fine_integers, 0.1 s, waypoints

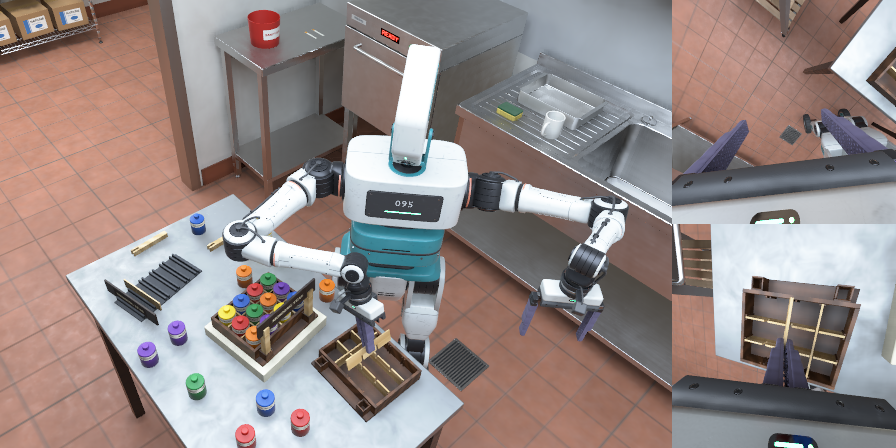R 422 -62 99, 21 22 -95, -67 -68 -30, 3. L 432 379 249, 0 0 -100, -1 -100 0, 128. Base. Camera 1325 -121 1406, -72 -4 -69, -9 100 4
42229,-6179,9910,-26361,10885,-1685,317,43241,37865,24859,31397,-130,20,12800,0,0,0

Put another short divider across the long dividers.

42148,-5943,7894,-26311,10830,-1675,17,43209,37850,24873,31415,2,0,12800,0,0,9
